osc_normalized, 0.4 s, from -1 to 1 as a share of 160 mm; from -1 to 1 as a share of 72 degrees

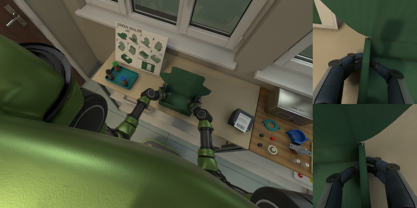R 559 -65 26, 70 -2 -71, 0 -100 2, 4, tips 0 -12 143, 12 9 145, -12 9 145. L 553 172 26, 72 6 -69, 6 -100 -2, 6, tips 0 12 143, 12 -11 145, -12 -11 145. Base. Camera 80 24 910, 35 17 -92, 43 -90 0

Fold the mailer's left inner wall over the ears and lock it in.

[-0.003, -0.003, 0.003, 0.000, 0.000, 0.000, 0.97, 0.000, -0.095, 0.048, 0.000, 0.078, 0.036, 0.000, 0.087, 0.043, 0.000, 0.000, 0.000, -0.002, -0.003, 0.001, 0.92, 0.000, 0.018, 0.006, 0.000, -0.025, 0.010, 0.000, -0.031, 0.007, 0.000, 0.000, 0.000]
